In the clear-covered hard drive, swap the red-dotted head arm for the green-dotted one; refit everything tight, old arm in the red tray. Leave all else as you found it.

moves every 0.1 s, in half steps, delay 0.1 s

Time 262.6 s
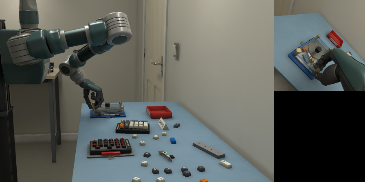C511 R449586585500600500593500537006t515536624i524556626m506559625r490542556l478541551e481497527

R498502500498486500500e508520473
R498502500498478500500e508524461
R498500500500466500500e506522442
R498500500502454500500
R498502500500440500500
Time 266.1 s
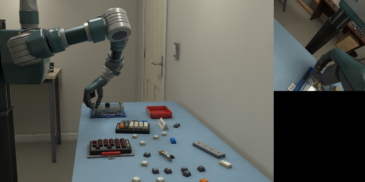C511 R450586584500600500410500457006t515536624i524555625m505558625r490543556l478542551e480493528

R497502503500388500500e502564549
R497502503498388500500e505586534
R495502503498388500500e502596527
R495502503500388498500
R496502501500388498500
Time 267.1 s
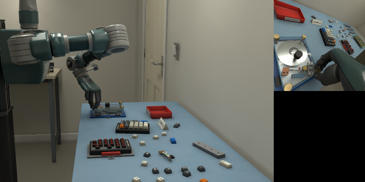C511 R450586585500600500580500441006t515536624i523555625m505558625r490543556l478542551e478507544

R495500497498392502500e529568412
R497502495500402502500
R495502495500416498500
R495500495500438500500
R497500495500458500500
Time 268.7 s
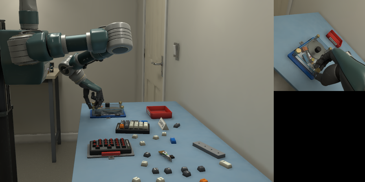C511 R450585585500600500594500534009t515534624i524557625m505560626r490543556l478542551e482506524

R500500502500558500500t499495500i500507500m500505500r500499501l500499501
R499500504500576500500t499495500i500507500r500499502e493520560
R499500504500586498500t500496500i500505500m501503500r500498506l500499504
R499498504498590498500t500499500r500499504l500499504e493556542
R500500502500590500500r500497504l501499506e494550527
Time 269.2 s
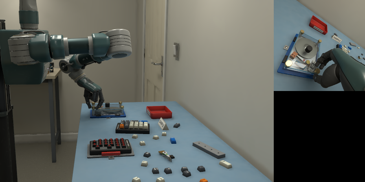C511 R450585585500600501598500478021t515529624i524565625m506565626r490542558l478541552e481512536

R500500500500590500500r500499505e493522525
R500500502500590498500l501499504e493506521
R500500502500590498500l500500502e499508506
R500500502500590500500
R500500500500590500500r500500501
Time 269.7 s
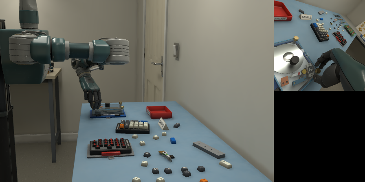C511 R450585586500600500541500409021t515529624i524565625m506565626r490540565l479539559e480521541

R500502498500586500500
R498502498500574500500e505508478
R498500500500556498500e505482485
R500500500502532498500
hold
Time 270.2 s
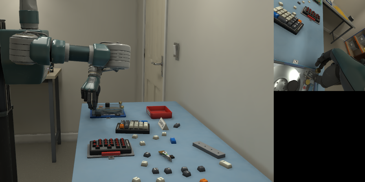C511 R450585585500600499478499402021t515529624i524565625m506565626r491540566l479539559e481523537

R498500500
hold
R498500502500502500500e499492504
R496500499500522500500e503470495
R496498499500546500500
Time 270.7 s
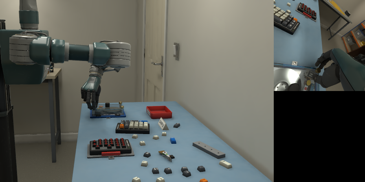C511 R451585585500600500473500404021t515529624i524565625m506565626r491540566l479539559e481521536

R496498499500570500500
R494498499500586500500
R497500497500594500500
R498500500502596500500e505520419
R498500500502598500500
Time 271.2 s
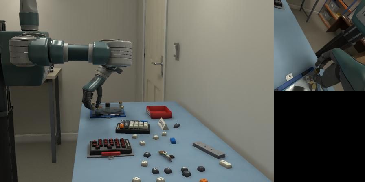C511 R450585585500600500419500441021t515529624i524565625m506565626r491540566l479539559e483521525

R496500499500598500500
R496500499500596500500
R498500500502596498500
R498502500502596498500
R496500501502594500500
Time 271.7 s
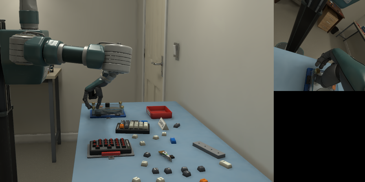C511 R450585584501600500407501536021t515529624i524565625m506565626r491540566l479539559e481522497

R496500501500578500500
R496500501500558500500
R497500503502532500500
R498500502
R498500502500502500500
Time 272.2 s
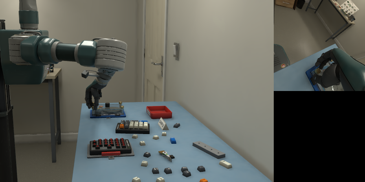C511 R450586584500600500438500579021t515529624i524565625m506565626r491540566l479539559e478518488

R498500502
hold
Rt500503500i500497500m500497500
R498500502500498500500t500505500i500495500m500494500
R498500502500496500500i500495500
R500500502498494500500t500505500i500495500m500494500
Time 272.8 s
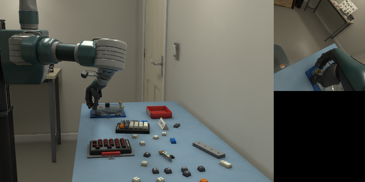C511 R450586584500600500439500579017t515531624i524563625m506563626r491540566l479539559e478518488

R500500502498492500500t500499500i500495500m500494500
R498500502500486500500t500499500i500495500m500499500
R498502502500476500500i500494500m500500499
R498502502500458500500i500494500
R498502502498440500500t500505499i499498499m500495499
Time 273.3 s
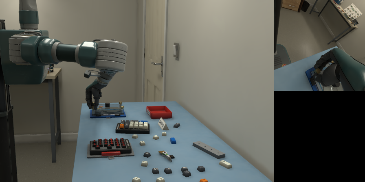C511 R450586584500600500427500568010t515532625i525556626m506559626r491540566l479539559e479521492

R500500502498418500500t501510498i498497498m500493498r500501498l500500498
R500500502500400500500t501512496i498496497m499492497r500500497l501500497
R500500502500394500500t500512496i498494497
R500500502498392498500t499513496i498493497m499492497r500500497l501501498
R499500504498392498500t499513496i498492497r499500497l500500498
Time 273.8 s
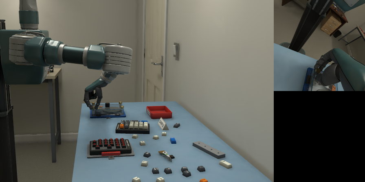C511 R450586584500600500400500501007t516534624i524556625m506557625r491540563l479539557e483524508

R499500504498392500500l500500498
R497500503498392500500r500500497l500500498
R497500503500392500500t498513496l500501498e492472578
R497500503500392500500
R497500503498390498500i499493497m500492496r500501497l500501498
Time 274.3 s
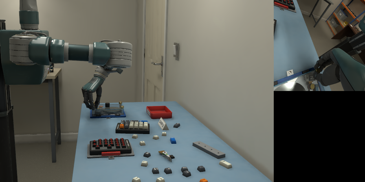C511 R450586585499600500446500416007t517534624i524556625m506557626r490540560l479540554e482520532

R497500503500390498500
R496500501500392498500
R496500501500392500500
R496500501500392500500t497512496r499501499l500501499
R496500499500390500500
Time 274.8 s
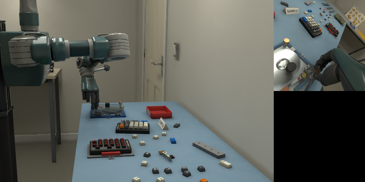C511 R450586585499600500543500409007t516534624i524555625m506557626r490541557l478541552e479514543

R496500499500390500500
R496500499500392500500i498494498r500502499e522554437
R496500499502394500500e526552416
R497500497504404501500
R494500499502414498500
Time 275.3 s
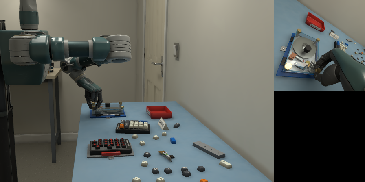C511 R450586585500600500600500496007t515533624i524554625m506557625r490543555l478542551e482513531

R494498499500436500500
R495498497500458502500t499514496i499496499
R497500497502480500500
R496498499502492500500
hold
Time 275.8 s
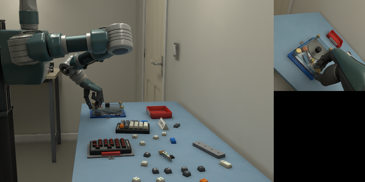C511 R450586585501600500593500537007t515534624i524555625m506557626r490543555l478542551e483507523

hold
R497500497502504500500t499510497i499496499m500493497
R498498500500506500500t499503499i500499500m500497499
R498498500500510502500t500499500i500501500m500501500
R498498500500518500500t500499500m500501500
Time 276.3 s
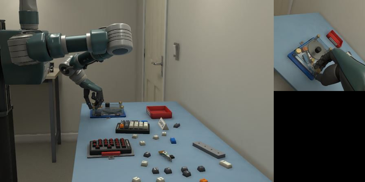C511 R450586585501600500593500536007t515534625i524555626m506558626r490543555l478542551e483507523

R498498500500536500500t500498500i500502500m500502500
R498498500500558500500t500498500i500502500m500502500
R498500502500580500500t500495499i500507499m500506499r500499501l500499501e490516567
R497500503500596498500t500496500i500509499r500499502l500500503
R497498503500604498500t500498500i499507499r500498506l500499504e490560545
